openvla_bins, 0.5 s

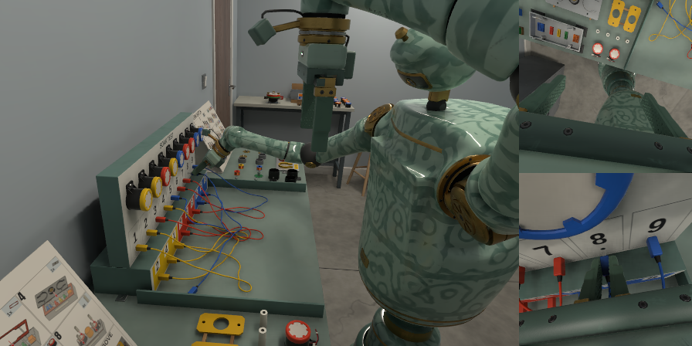R -243 -7 1310, -74 60 30, 7 -37 92, 12. L 79 -63 505, -3 92 38, 0 -38 93, 110. Base. Camera 620, 4 -93 -38

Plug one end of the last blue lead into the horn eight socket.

113 127 129 128 128 128 0 128 128 128 128 128 128 255 128 128 128
